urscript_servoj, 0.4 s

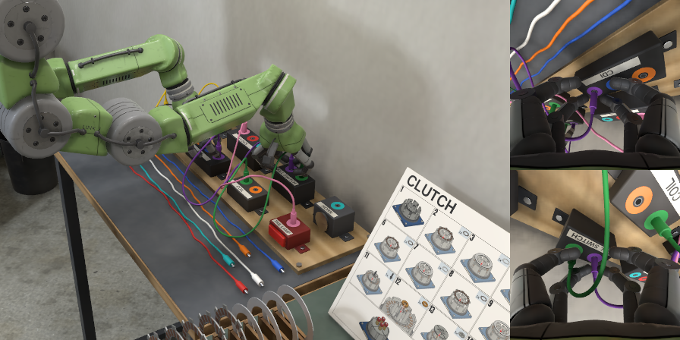R joints -2 -1 55 44 41 -92 -98, 626 -125 81, 33 24 -91, -60 80 -1, 36, tips 18 -26 131, 18 26 130, -18 10 144, -18 -12 144. L joints -10 -22 64 55 42 -93 -89, 526 55 58, 27 -30 -92, 60 80 -8, 36, tips 18 26 131, 18 -26 130, -18 -17 146, -18 16 146. Torso joints 779. Base. Camera -161 -1246 904, 45 72 -52, 85 -53 1
servoj([-0.0288, -0.0161, 0.9564, 0.7605, 0.7153, -1.6139, -1.7150]) # right
rq_move(181) # right
set_thumb([0.018, -0.026, 0.131]) # right
set_index([0.018, 0.026, 0.130]) # right
set_middle([-0.018, 0.010, 0.144]) # right
set_ring([-0.018, -0.012, 0.144]) # right
servoj([-0.1799, -0.3827, 1.1093, 0.9669, 0.7383, -1.6290, -1.5450]) # left
rq_move(182) # left
set_thumb([0.018, 0.026, 0.131]) # left
set_index([0.018, -0.026, 0.130]) # left
set_middle([-0.018, -0.017, 0.146]) # left
set_ring([-0.018, 0.016, 0.146]) # left
set_torso([0.779])
set_base([0.000, 0.000, 0.0000])

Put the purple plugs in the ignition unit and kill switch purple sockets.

servoj([-0.0298, -0.0092, 0.9474, 0.7518, 0.7119, -1.6121, -1.7160]) # right
set_thumb([0.018, -0.026, 0.130]) # right
set_index([0.018, 0.026, 0.131]) # right
set_middle([-0.018, 0.017, 0.142]) # right
set_ring([-0.018, -0.020, 0.144]) # right
servoj([-0.1798, -0.3808, 1.1086, 0.9653, 0.7384, -1.6291, -1.5448]) # left
rq_move(181) # left
set_middle([-0.018, -0.016, 0.147]) # left
set_ring([-0.018, 0.017, 0.146]) # left
set_base([0.000, 0.000, -0.0003])
